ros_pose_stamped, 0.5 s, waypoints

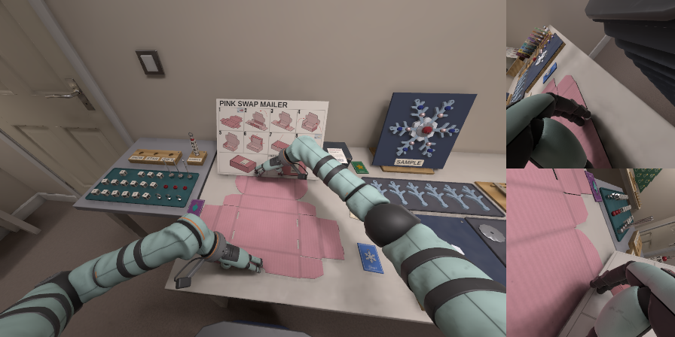R 652 1 31, 34 3 -94, -9 100 0, 81, tips 13 -11 103, 18 88 105, 4 90 105. L 312 68 13, 5 -3 -100, -1 100 -3, 81, tips 13 6 103, 18 -89 104, 3 -89 105. Base. Camera 181 10 534, 70 8 -71, 10 -99 -2
right_pose: {position: {x: 0.6521, y: 0.0006, z: 0.0307}, orientation: {x: -0.045, y: 0.984, z: 0.008, w: 0.172}}
right_gripper: {position: 0.0806}
right_thumb: {thumb_x: 0.0129, thumb_y: -0.0113, thumb_z: 0.1028}
right_index: {index_x: 0.0178, index_y: 0.0878, index_z: 0.1047}
right_middle: {middle_x: 0.0040, middle_y: 0.0899, middle_z: 0.1054}
left_pose: {position: {x: 0.3120, y: 0.0677, z: 0.0129}, orientation: {x: -0.008, y: 1.000, z: -0.014, w: 0.022}}
left_gripper: {position: 0.0806}
left_thumb: {thumb_x: 0.0134, thumb_y: 0.0060, thumb_z: 0.1031}
left_index: {index_x: 0.0182, index_y: -0.0892, index_z: 0.1038}
left_middle: {middle_x: 0.0034, middle_y: -0.0893, middle_z: 0.1054}
base: {forward: 0.0000, left: 0.0000, turn_left: 0.000}

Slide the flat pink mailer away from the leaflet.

right_pose: {position: {x: 0.6522, y: 0.0004, z: 0.0305}, orientation: {x: -0.045, y: 0.984, z: 0.008, w: 0.172}}
right_thumb: {thumb_x: 0.0129, thumb_y: -0.0111, thumb_z: 0.1034}
right_index: {index_x: 0.0180, index_y: 0.0894, index_z: 0.1038}
right_middle: {middle_x: 0.0036, middle_y: 0.0896, middle_z: 0.1056}
left_pose: {position: {x: 0.3118, y: 0.0681, z: 0.0205}, orientation: {x: 0.001, y: 1.000, z: -0.002, w: 0.018}}
left_gripper: {position: 0.0801}
left_thumb: {thumb_x: 0.0105, thumb_y: 0.0052, thumb_z: 0.1031}
left_index: {index_x: 0.0183, index_y: -0.0891, index_z: 0.1039}
left_middle: {middle_x: 0.0094, middle_y: -0.0872, middle_z: 0.1065}
base: {forward: 0.0001, left: -0.0001, turn_left: 0.000}
